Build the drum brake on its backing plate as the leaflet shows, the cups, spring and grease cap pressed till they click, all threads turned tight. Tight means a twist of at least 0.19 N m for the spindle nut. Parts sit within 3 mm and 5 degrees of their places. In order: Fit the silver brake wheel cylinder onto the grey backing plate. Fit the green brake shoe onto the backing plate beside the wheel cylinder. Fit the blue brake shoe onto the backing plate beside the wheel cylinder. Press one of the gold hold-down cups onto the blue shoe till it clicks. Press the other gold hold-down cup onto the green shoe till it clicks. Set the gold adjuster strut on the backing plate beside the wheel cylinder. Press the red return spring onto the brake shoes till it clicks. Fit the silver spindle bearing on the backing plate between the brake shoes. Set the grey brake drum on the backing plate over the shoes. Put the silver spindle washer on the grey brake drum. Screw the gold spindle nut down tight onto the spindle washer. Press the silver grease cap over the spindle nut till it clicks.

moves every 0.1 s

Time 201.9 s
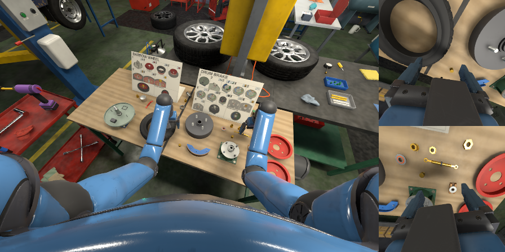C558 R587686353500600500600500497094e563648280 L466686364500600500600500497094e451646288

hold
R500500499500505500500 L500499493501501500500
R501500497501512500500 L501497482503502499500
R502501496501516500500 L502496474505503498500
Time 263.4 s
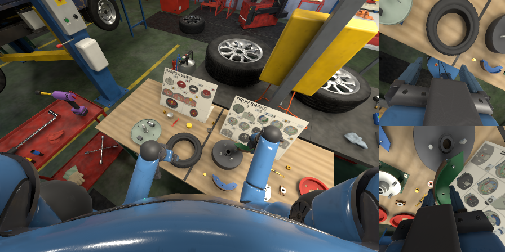C558 R583685327506599515472487595038e552656249 L468674311510596524597496478094e436654231

B501555485
B501557485
B502559484
B502560484
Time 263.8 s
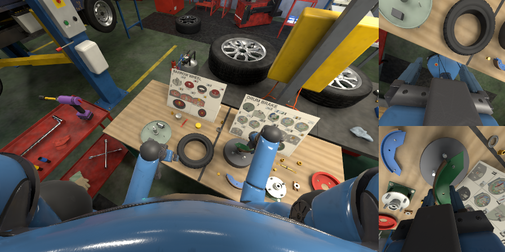C558 R583684327506599515472487595038e552656249 L468674311510596524597496478094e436654231

B501561484
B501561484
B502560484
B502558484
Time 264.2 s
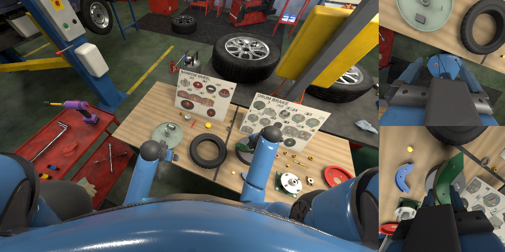C558 R583684327506599515472487595038e553656249 L468674311510596524597495478094e436654231

B501556484
B501554485
B501551487
B501548488
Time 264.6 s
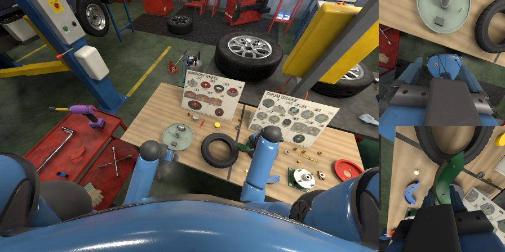C558 R584684327506599515472487595038e553656249 L468674311510596524597495478094e437654231

B501544488
B501540489
B500534491
B500529492
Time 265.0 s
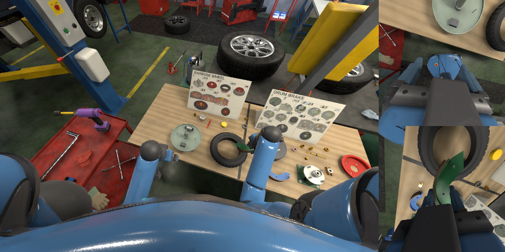C558 R584684327507599515472487595038e553656249 L469674311510596524597495478094e437654231

B500524493
B501519495
B500512497
B500506498
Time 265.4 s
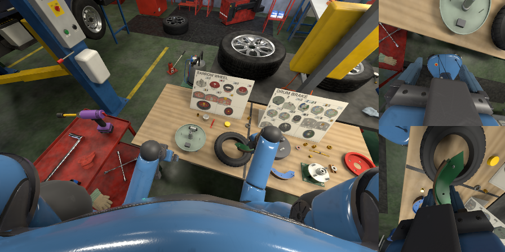C558 R584684327507599515472487595038e553656249 L469674311510596524597495478094e437654231

hold
hold
hold
hold
